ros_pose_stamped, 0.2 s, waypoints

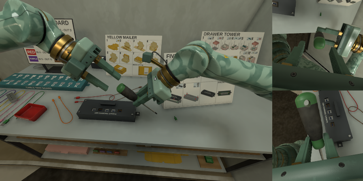R 422 11 200, 0 66 -75, 100 -1 0, 26. L 422 96 279, 1 -70 -71, -1 -71 70, 56. Base. Camera 170 2 476, 74 4 -68, 5 -100 0
right_pose: {position: {x: 0.4217, y: 0.0105, z: 0.2005}, orientation: {x: -0.663, y: -0.659, z: -0.250, w: 0.250}}
right_gripper: {position: 0.0265}
left_pose: {position: {x: 0.4223, y: 0.0960, z: 0.2788}, orientation: {x: 0.925, y: -0.002, z: 0.004, w: 0.379}}
left_gripper: {position: 0.0558}
base: {forward: 0.0000, left: 0.0000, turn_left: 0.000}

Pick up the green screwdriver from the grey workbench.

right_pose: {position: {x: 0.4227, y: 0.0117, z: 0.2002}, orientation: {x: -0.664, y: -0.660, z: -0.249, w: 0.249}}
right_gripper: {position: 0.0000}
left_pose: {position: {x: 0.4232, y: 0.0971, z: 0.2784}, orientation: {x: 0.925, y: -0.001, z: 0.004, w: 0.380}}
base: {forward: -0.0039, left: -0.0062, turn_left: -0.022}
